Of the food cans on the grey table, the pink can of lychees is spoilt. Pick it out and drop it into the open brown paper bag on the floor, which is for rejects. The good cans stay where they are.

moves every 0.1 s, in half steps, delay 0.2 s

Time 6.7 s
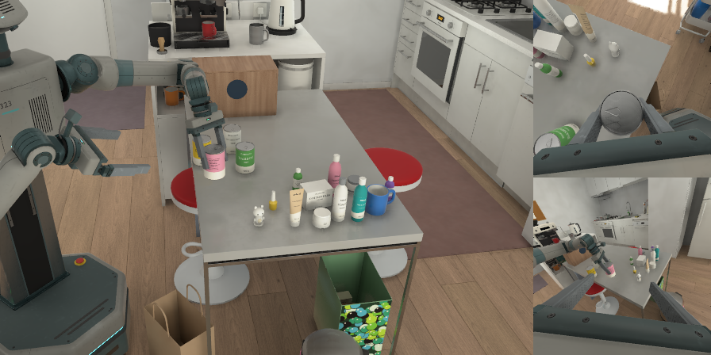C532 R422660537557540571565530430128e324690471 L466725633523594475428500430073e428677730

R496456500e498456502 L496452500e500452498
R496470500e498468502 L496466500e500464498
hold
hold
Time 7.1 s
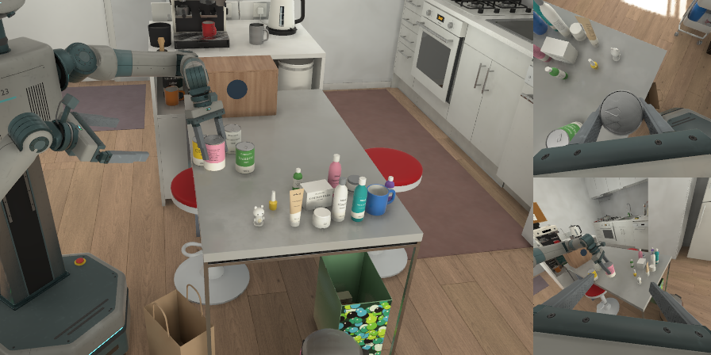C532 R422652537557540571565530430128e324682471 L466717633523594476428500430073e428669730

R498496498
hold
hold
hold
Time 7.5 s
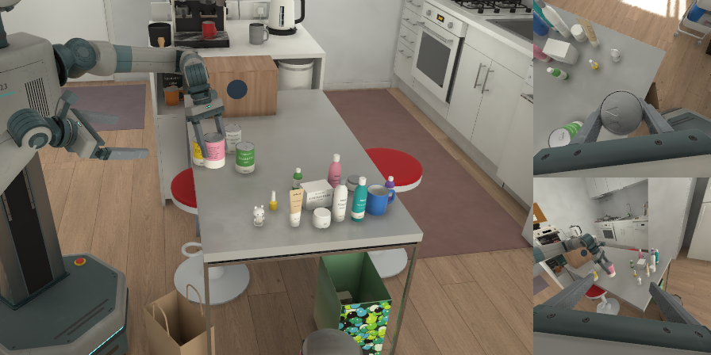C532 R422651537557541571565530430128e323681471 L466716633523594476428500430073e428668730

L487502485
L474512472
L457526453500504500500
L444536444
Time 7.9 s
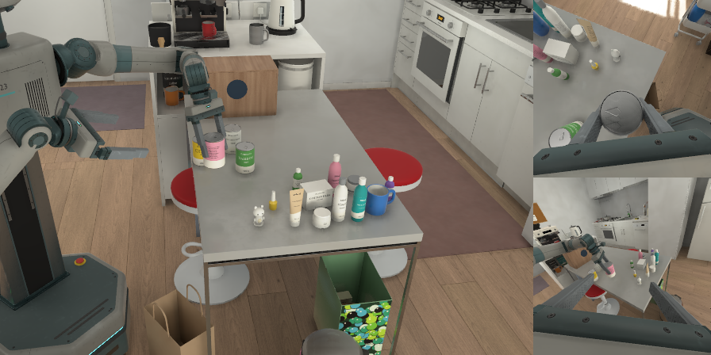C532 R422651537557540571565530430128e324681471 L465716632523594475428500430073e429670729

L429550433498506500500
L419560430498506500500
L409568430498508500500
L407572435500508500500
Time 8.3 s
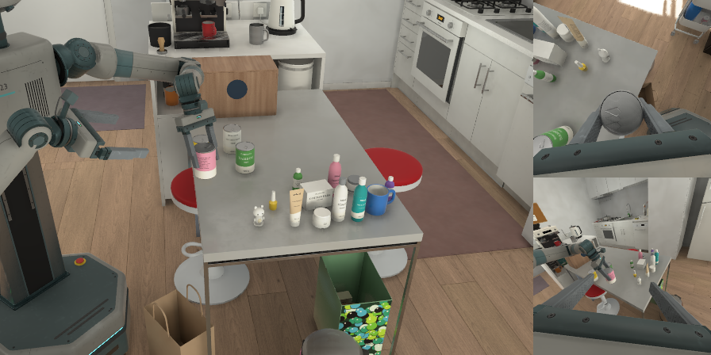C532 R422651537557540571565530430128e324681471 L456724622523594475426500432073e431682720

L409578438500506500500
L416586444500506500500
L424596451500506500500
L433606461500506500500
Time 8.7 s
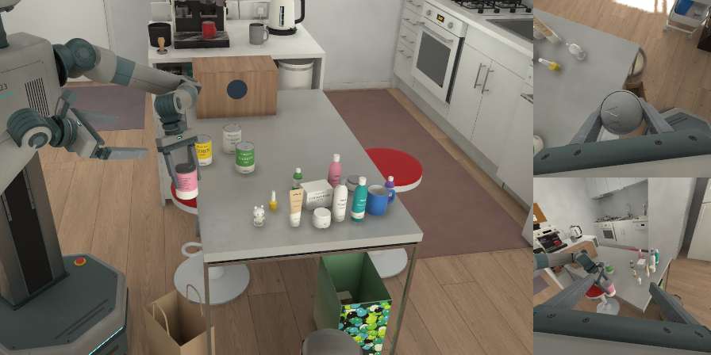C532 R422651537557540571565530430128e324681471 L440738610522594474424500435073e430698709

L446614470500506500500
L456620477498506500500
L469626486498506500500
L477628492500506500500
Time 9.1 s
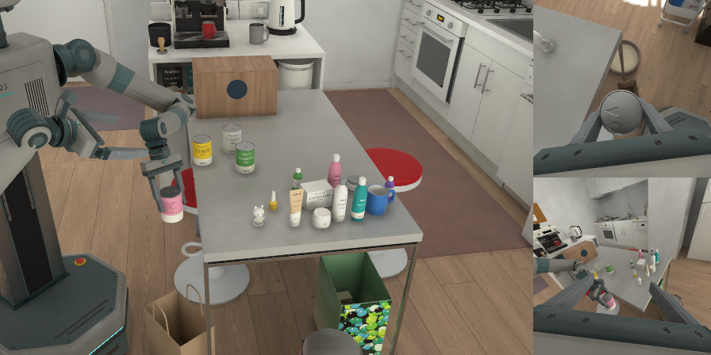C532 R422651537557540571565530430128e324681471 L430758603521594473422500438073e422711704

L484630495500506500500e460536501
L488630495500506498500e464534497
L490630495500506498500
L491630493500506498500
